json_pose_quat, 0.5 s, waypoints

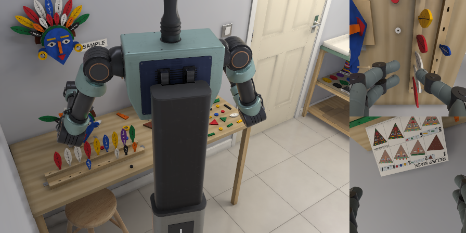R 526 -238 1225, 77 19 -60, -15 98 12, 126, tips 0 -75 146, 12 74 147, -12 74 147. L 401 392 966, -8 9 -99, -94 -34 5, 22, tips 0 20 145, 12 -19 147, -12 -19 146. Base. Camera -938 203 1979, 79 -18 -58, -21 -98 1
{"right": {"position": [0.526, -0.238, 1.225], "rotation": [0.436, -0.042, 0.895, 0.086], "gripper": 0.126, "thumb": [0.000, -0.075, 0.146], "index": [0.012, 0.074, 0.147], "middle": [-0.012, 0.074, 0.147]}, "left": {"position": [0.401, 0.392, 0.966], "rotation": [0.012, -0.818, 0.572, 0.060], "gripper": 0.022, "thumb": [0.000, 0.020, 0.145], "index": [0.012, -0.019, 0.147], "middle": [-0.012, -0.019, 0.146]}, "base": [0.000, 0.000, 0.000]}

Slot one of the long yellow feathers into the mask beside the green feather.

{"right": {"position": [0.526, -0.239, 1.225]}, "left": {"position": [0.393, 0.313, 0.898], "rotation": [0.048, -0.817, 0.570, 0.072], "thumb": [0.000, 0.021, 0.145]}}
